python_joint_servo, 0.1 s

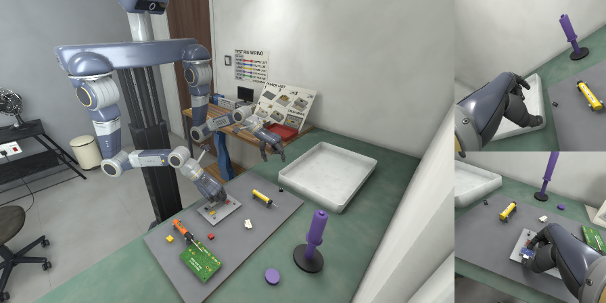R joints -23 -2 -11 102 -6 -56 44, 414 35 41, 2 41 -91, 100 -1 2, 13, tips 15 25 125, 16 62 126, 7 44 68, -10 41 60, -22 41 55. L joints 6 1 5 116 2 -60 -2, 496 267 150, 34 5 -94, -93 -14 -34, 47, tips 15 -4 124, 15 -89 125, 6 -43 75, -10 -40 66, -21 -39 60. Torso joints 653. Base. Camera 897 -364 631, -63 58 -52, 68 73 -2
right.servo_j([-0.396, -0.040, -0.198, 1.772, -0.106, -0.969, 0.765])
right.gripper.move(0.013)
right.move_thumb(0.015, 0.025, 0.125)
right.move_index(0.016, 0.062, 0.126)
right.move_middle(0.007, 0.044, 0.068)
right.move_ring(-0.010, 0.041, 0.060)
right.move_little(-0.022, 0.041, 0.055)
left.servo_j([0.105, 0.009, 0.086, 2.029, 0.042, -1.042, -0.039])
left.gripper.move(0.047)
left.move_thumb(0.015, -0.004, 0.124)
left.move_index(0.015, -0.089, 0.125)
left.move_middle(0.006, -0.043, 0.075)
left.move_ring(-0.010, -0.040, 0.066)
left.move_little(-0.021, -0.039, 0.060)
torso.move(0.653)
base.move(0.000, 0.000, 0.000)

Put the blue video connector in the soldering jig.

right.servo_j([-0.396, -0.037, -0.199, 1.790, -0.109, -0.987, 0.762])
right.gripper.move(0.021)
right.move_thumb(0.015, 0.021, 0.125)
right.move_index(0.014, 0.070, 0.126)
right.move_middle(0.007, 0.043, 0.071)
right.move_ring(-0.010, 0.041, 0.062)
right.move_little(-0.022, 0.040, 0.056)
left.servo_j([0.041, 0.092, 0.037, 1.913, -0.204, -1.113, 0.288])
left.gripper.move(0.030)
left.move_thumb(0.015, -0.017, 0.124)
left.move_index(0.015, -0.076, 0.125)
left.move_ring(-0.010, -0.041, 0.067)
